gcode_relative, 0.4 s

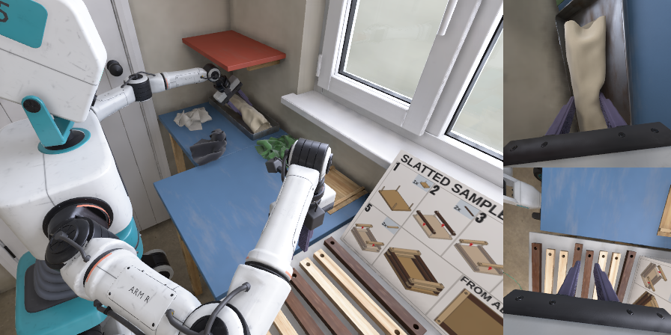R 429 -371 898, 0 0 -100, 100 1 0, 32. L 762 428 802, 59 0 -81, -81 0 -59, 53. Base. Camera 147 -648 1452, 40 66 -63, 85 -52 -1

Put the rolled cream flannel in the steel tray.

T2 G91 G1 X0.2 Y-0.1 Z-1.9 A0.1 B0.3 C0.0 S49.4
